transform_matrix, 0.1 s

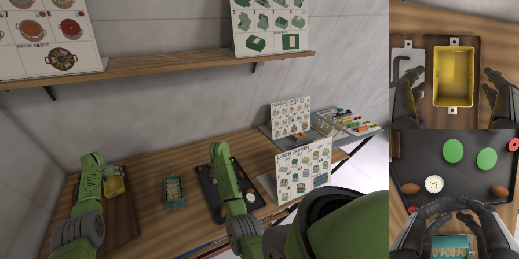R 491 -274 950, 0 0 -100, -99 14 0, 7, tips 18 -11 147, 18 11 147, -18 11 147, -18 -12 146. L 707 283 934, 30 6 -95, 18 -98 0, 113, tips 18 65 147, 18 -65 147, -18 -64 147, -18 65 147. Base. Camera 115 -28 1691, 72 -25 -65, -32 -95 0
right matrix: -0.138 -0.990 0.001 0.491 -0.990 0.138 -0.001 -0.274 0.000 -0.001 -1.000 0.950; gripper: 0.007; thumb: 0.018 -0.011 0.147; index: 0.018 0.011 0.147; middle: -0.018 0.011 0.147; ring: -0.018 -0.012 0.146
left matrix: 0.936 0.177 0.303 0.707 0.168 -0.984 0.056 0.283 0.309 -0.001 -0.951 0.934; gripper: 0.113; thumb: 0.018 0.065 0.147; index: 0.018 -0.065 0.147; middle: -0.018 -0.064 0.147; ring: -0.018 0.065 0.147
base: 0.000 0.000 0.000

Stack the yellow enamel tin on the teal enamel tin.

right matrix: -0.138 -0.990 0.001 0.491 -0.990 0.138 -0.002 -0.274 0.001 -0.001 -1.000 0.950; index: 0.018 0.012 0.147; middle: -0.018 0.012 0.146
left matrix: 0.936 0.177 0.303 0.705 0.160 -0.984 0.080 0.284 0.312 -0.027 -0.950 0.918; middle: -0.018 -0.065 0.147
